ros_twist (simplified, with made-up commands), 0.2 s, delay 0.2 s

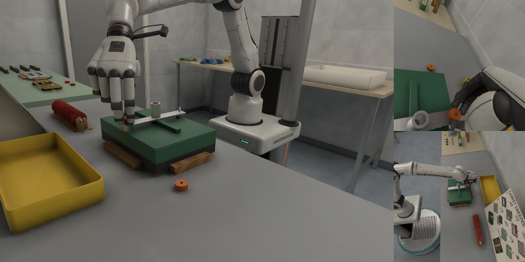R 694 93 936, 0 0 -100, 63 78 0, 20, tips 21 46 176, 33 88 178, 9 85 178, -14 61 79, -31 59 72. Camera 1016 686 1145, -65 -67 -35, -73 68 4

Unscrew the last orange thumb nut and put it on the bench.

twist: {linear: {x: 0.002, y: 0.001, z: 0.001}, angular: {x: 0.01, y: 0.01, z: 1.48}}
gripper: {position: 0.005}
thumb: {thumb_x: 0.000, thumb_y: 0.000, thumb_z: 0.000}
index: {index_x: 0.000, index_y: 0.000, index_z: 0.000}
middle: {middle_x: 0.000, middle_y: 0.000, middle_z: 0.000}
ring: {ring_x: 0.000, ring_y: 0.000, ring_z: 0.000}
little: {little_x: 0.000, little_y: 0.000, little_z: 0.000}
